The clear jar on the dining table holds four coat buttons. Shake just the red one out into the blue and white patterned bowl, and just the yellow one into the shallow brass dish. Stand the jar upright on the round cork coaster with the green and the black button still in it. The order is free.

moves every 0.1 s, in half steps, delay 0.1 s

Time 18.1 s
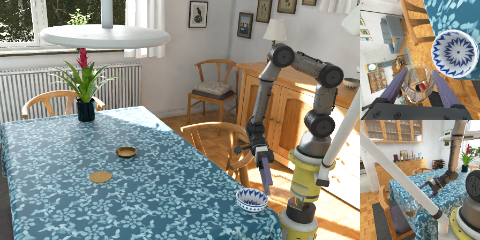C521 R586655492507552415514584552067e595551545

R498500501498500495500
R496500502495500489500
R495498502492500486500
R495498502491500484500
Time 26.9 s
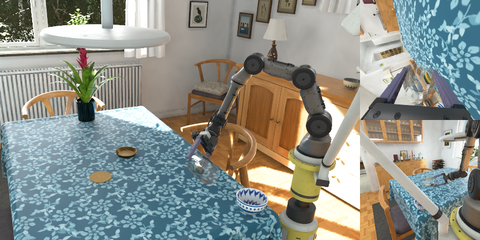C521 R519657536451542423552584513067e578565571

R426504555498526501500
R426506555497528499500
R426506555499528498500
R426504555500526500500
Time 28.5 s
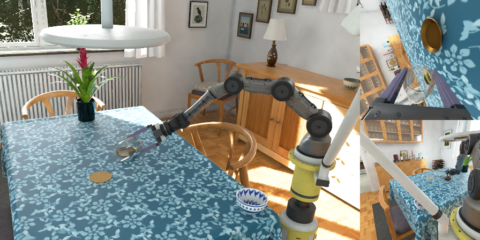C521 R454663585411542482545584470067e561589575

R436502548490524507500
R446504541488520507500
R463506530489514509500
R477508517491508509500
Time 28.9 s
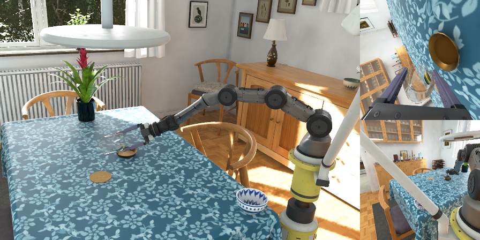C521 R442664593407536492536583457067e557601576

R490512507493504505500
R496512502495502504500
R500506500
hold
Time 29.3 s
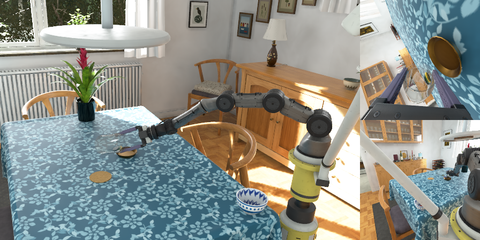C521 R441667594406534493533582454067e556606576

R500498500499500503500
hold
hold
R522488534492498508500
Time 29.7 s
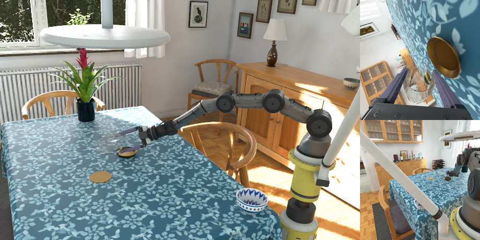C521 R441667594406533493532583454067e557606576

R534480557486498513500
R509492516489500509500
R477506462495500502500
R494500492495500502500
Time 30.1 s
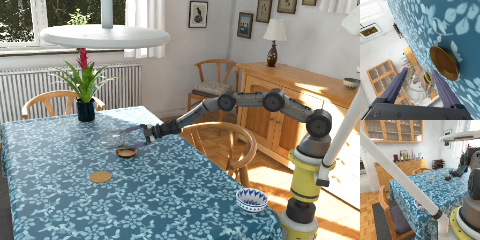C521 R443666597404527490528581449067e558607579

R525486541493500505500
R508494514
R474512455500500500500
R472514451502500499500
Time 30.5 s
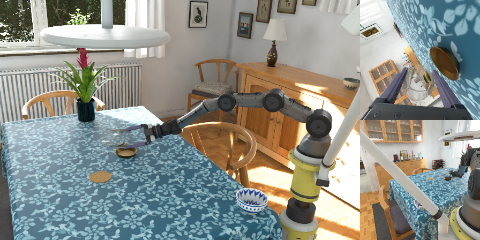C521 R442666597404526490527580447067e558608579

R490502483
R499498498
hold
hold
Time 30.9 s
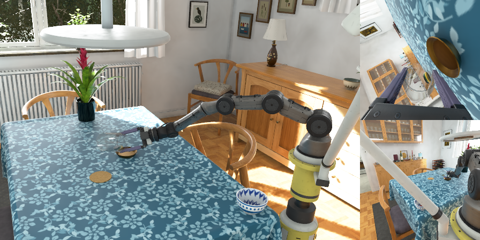C521 R441666595404526490527581447067e557609578

R522488536499500503500
R537480560497502503500
R510492517498500501500
R471512454
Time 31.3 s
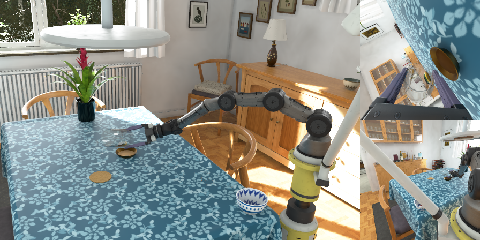C521 R445664601404525490527580447067e559606582

R470514452502500499500
hold
hold
hold
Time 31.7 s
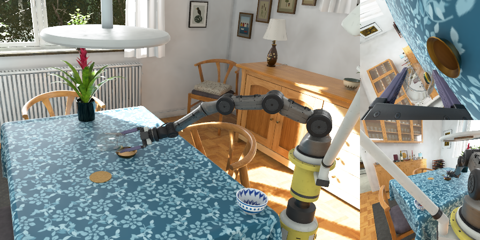C521 R441666595404526490527581448067e557609578

R522488536493502503500
R538482562489502505500
R509494516496500502500
R470512452505498498500
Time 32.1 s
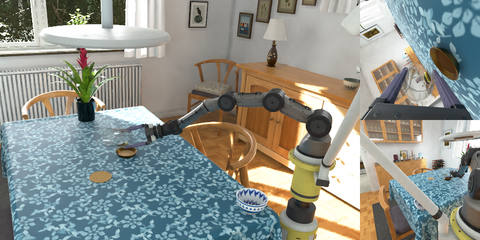C521 R445665601404524490526579445067e559607582

R469512450
R490502483
hold
R499498498500500500500
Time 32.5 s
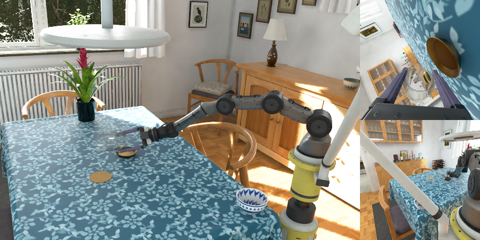C521 R441666595404526490527580447067e557609578

hold
hold
R523490538493502505500
R540484565490502507500
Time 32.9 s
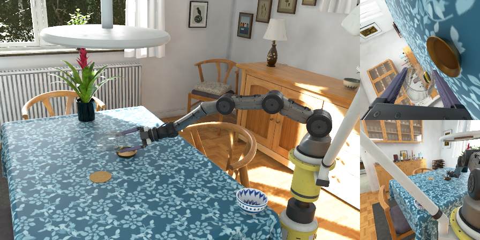C521 R443665597404525490526580446067e558608580

R511494519496500502500
R471510454507498497500
R469512450
R489504481
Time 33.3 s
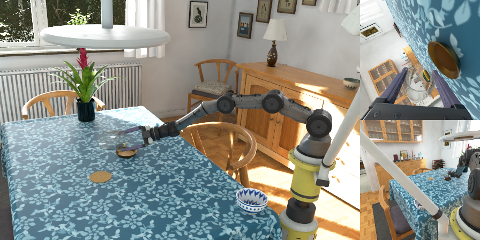C521 R441666595404526490527581448067e557609578

hold
hold
R500498500
hold
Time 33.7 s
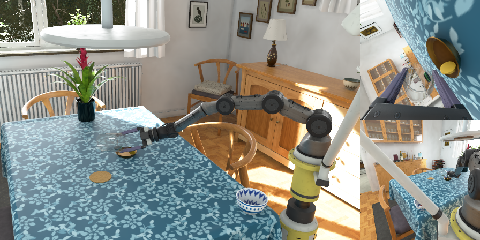C521 R441666595404526490527581447067e557609578

hold
hold
hold
hold
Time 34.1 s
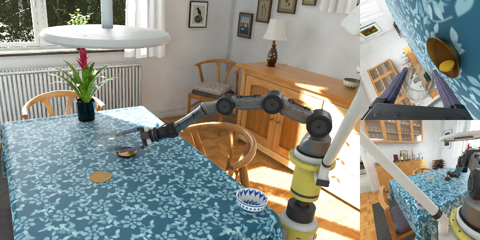C521 R441666595404526490527581447067e557609578

hold
hold
hold
R500484500505500496500
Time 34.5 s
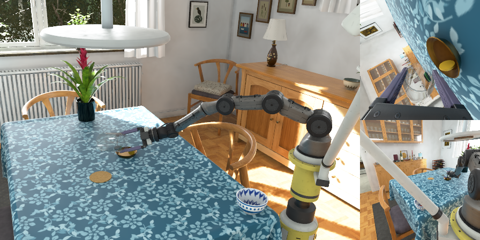C521 R441666595404526490527581447067e557609578

R500472500511498491500
R500472500518494486500
R502484499523490483500
R501482497524486485500
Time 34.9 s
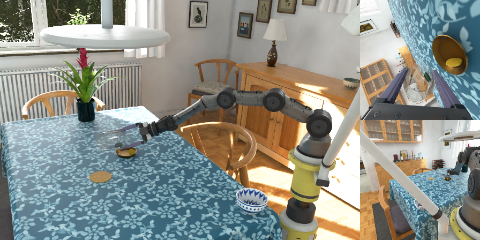C521 R441662595408537490538584460067e557600577

R500486496524482485500
R501490493523480488500
R500490491524478489500
R499490487522476490500
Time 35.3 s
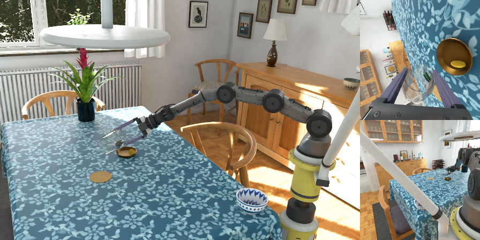C521 R442659593414549485551584484067e556596578

R495488485523476492500
R496490480523476492500
R495490478524476494500
R495488478523476497500
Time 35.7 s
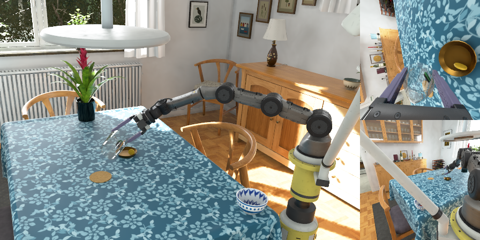C521 R441657589421558480557582510067e555597577

R496490476523476497500
R495490474524476496500
R492488473525476498500
R496488476523476498500
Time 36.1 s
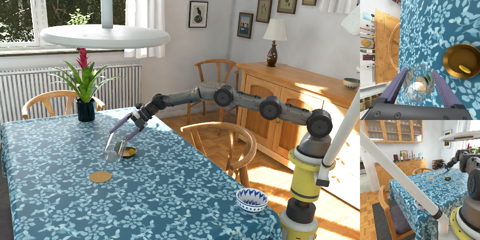C521 R440655583427564477555575536067e553600574

R499488474524474500500
R501488473523474503500
R501486473523476503500
R499486474523476503500
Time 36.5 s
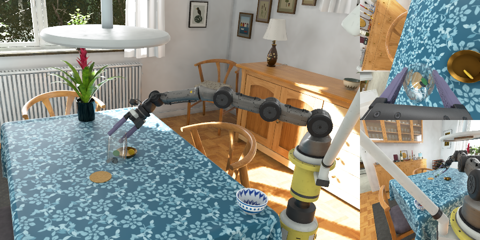C521 R440653578431568476546567559067e552599571

R497488473524476505500
R496488476525476507500
R496486476523476507500
R493488475523474507500
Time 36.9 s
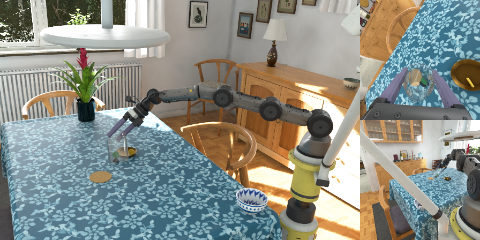C521 R439650572432570477530555578067e552597568

R491490474522474510500
R491492475522476510500
R491492475523476512500
R489492474521474513500
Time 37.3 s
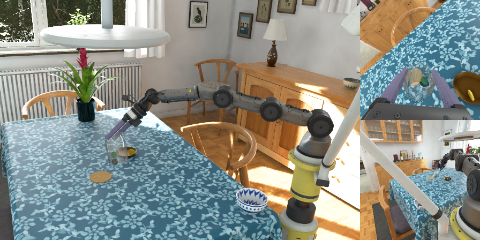C521 R437648567431569477510541591067e551597565

R487492475519476513500
R487492475520476515500
R489494474520476515500
R486496473521476517500
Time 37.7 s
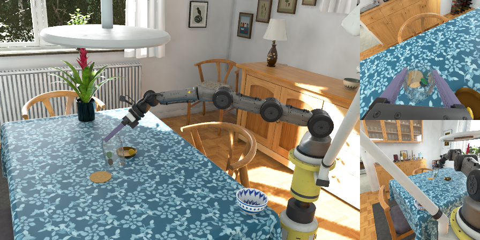C521 R434647561428565474489526596067e550598562

R483496472520478520500
R483494471520480522500
R483494471521484523500
R484494470522488525500
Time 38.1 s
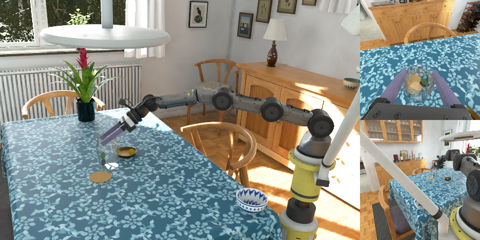C521 R430646555422556473472507596067e550597559

R485494467522492525500
R487494471522496525500
R491496474521500523500e506492473
R493498475513500514500e501498478
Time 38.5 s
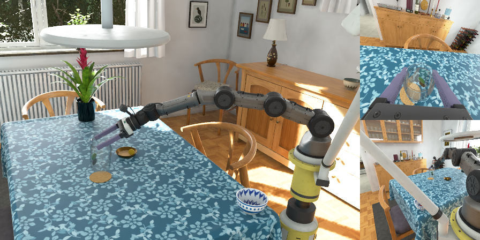C521 R427646548413544479470485594067e551595554

R493500475503500501500
R496506482491498489500
R499510492483498481500
R502518499483500481500
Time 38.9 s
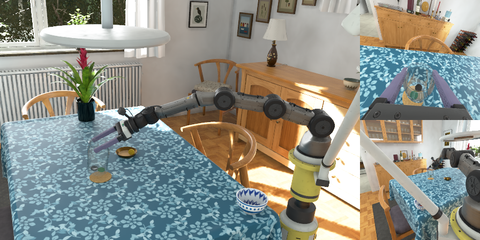C521 R427647544416549475468492594067e549597553

R503524501487502486500
R501522502494502492500
R501518502
R500510500
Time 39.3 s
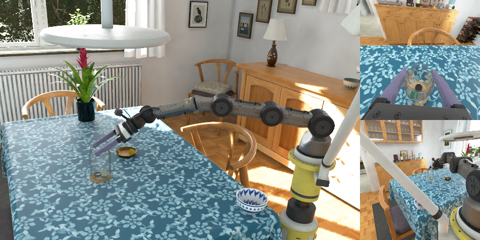C521 R427652544420554474468500595067e548603553

R500508500
hold
R502504499499500498500
hold
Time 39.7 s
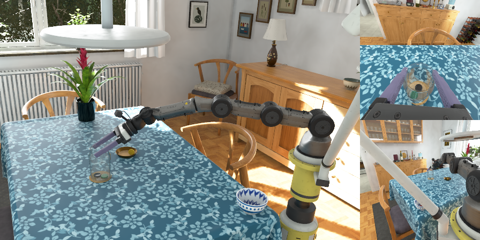C521 R427652544420553474469500595067e548603553

hold
R502498499
R502492499
R504482498496502495500
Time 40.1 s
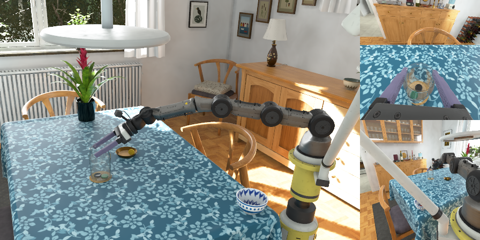C521 R427652544420554473468500595067e548603553

R509474500491504491500
R518472501485508485500
R526482499480514478500
R534494498475518474500
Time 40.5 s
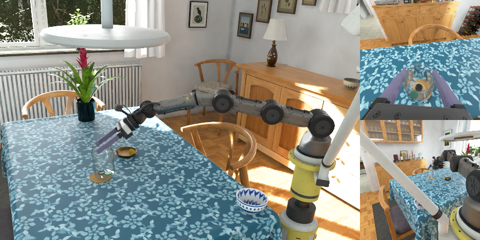C521 R431648544425560472475514596067e549596554

R540502497469522470500
R545508498465526470500
R547508497464528472500
R550510495465528474500
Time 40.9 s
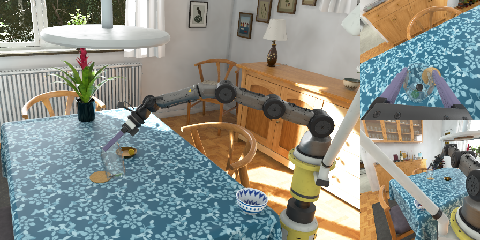C521 R441649543434568469499541591067e551586555

R551510497463528475500
R549510498459530477500
R547510497458532479500
R543508494460530483500
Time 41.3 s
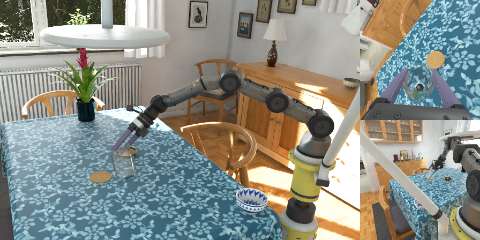C521 R451652543438569463527564572067e555577556

R540508496459528485500
R533508496457528486500
R527506497456526489500
R520502496455526492500
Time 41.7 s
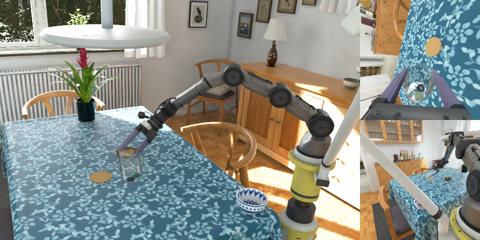C521 R459654542435561455547579540067e558573559

R510500498456524493500
R504500498461520491500
R501500497469518490500
R501498497472518486500
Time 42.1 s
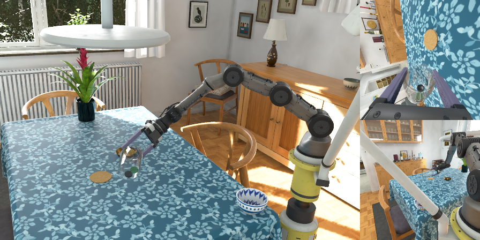C521 R460654541431552450556582508067e558575561

R499498498471520484500
R500498500469522479500
R500500500469522474500
R500500500468522477500
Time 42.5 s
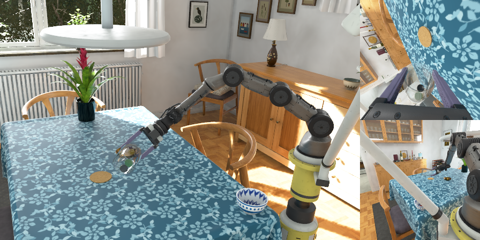C521 R460654541431552450567571481067e558575561

R500498500476516486500
R503500501519488503500
R503502503564456520500
R503498501581438534500
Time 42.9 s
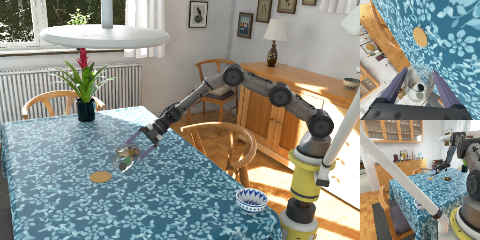C521 R460654541435558452568573497067e558574560

R501492502577436540500
R501490502560446532500
R500492500542460521500
R500494500522478510500
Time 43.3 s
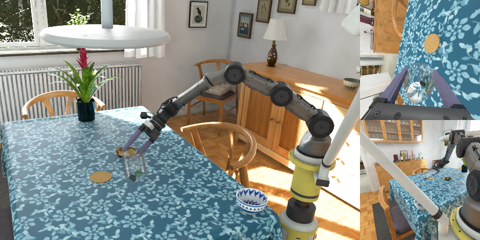C521 R461653542439566456538573557067e558572558

hold
R500498500
hold
hold
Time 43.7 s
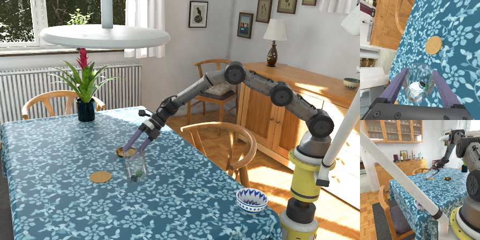C521 R461653542440567456536572560067e558572558

R491474500471526489500
R480448500444550477500
R474436501433552477500
R476444500436548478500
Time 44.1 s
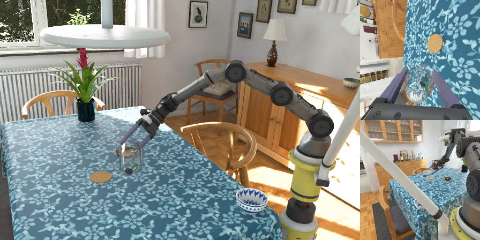C521 R457644542435559453557580521067e559570559

R487468501456540469500
R498492501478530460500
R503506501484530454500
R503506503480538454500
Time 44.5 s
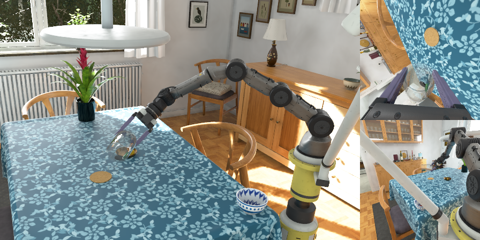C521 R456641542439566456577562486067e559569558

R503502503477544453500
R503502503471554454500
R503502503465564454500
R503502501455570458500
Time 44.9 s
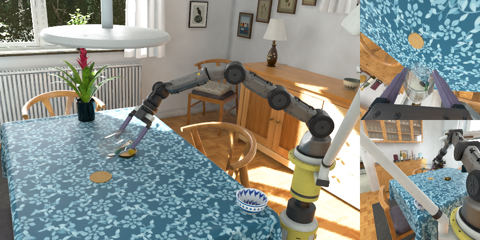C521 R456642543449578464579526444067e557572555

R500498500454568466500
R500498500470544481500
R500498500491512495500
R500498500512484501500
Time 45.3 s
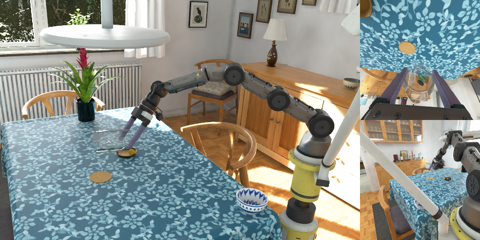C521 R456642543450579464559500419067e557572555

R503500501527468501500
R503502501533458505500
R501500502532452512500
R498498501526450524500
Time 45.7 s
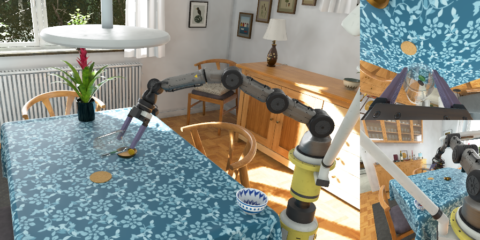C521 R457642543457585469580519442067e555576554

R495494498521448532500
R497496499517452538500
R497496499513458538500
R498494501508476523500
